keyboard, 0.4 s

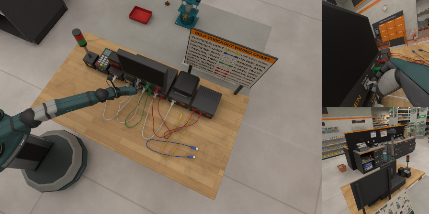R -147 1097 563, 36 50 79, 91 0 -42, 2, tips 17 35 124, 16 59 126, 6 45 62. Base. Camera 2088, 0 94 35, 100 0 0

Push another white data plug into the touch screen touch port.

> f2 w5 x2 B 0 0 -0.1
